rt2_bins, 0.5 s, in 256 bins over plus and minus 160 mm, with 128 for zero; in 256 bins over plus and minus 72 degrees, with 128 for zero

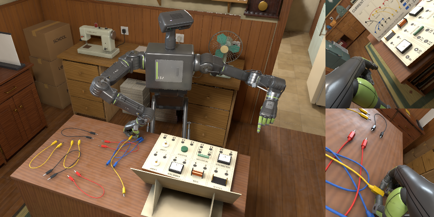R 334 -197 776, 0 -1 -100, -36 -93 1, 2, tips 17 33 107, 18 58 108, 6 44 74, -10 40 66, -21 39 60. L 381 503 969, 0 -1 -100, -92 39 0, 72, tips 15 12 123, 15 -106 124, 6 -44 74, -10 -40 66, -22 -39 60. Base. Camera 1494 65 1827, -81 -6 -58, -8 100 1

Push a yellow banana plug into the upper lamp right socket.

0 128 128 145 128 128 128 255 129 138 124 130 119 124 128 128 123 128 128 123 129 129 125 128 128 128 128 128 128 64 128 128 128 128 128 128 128 128 128 128 128 128 128 128 128 128 128 128
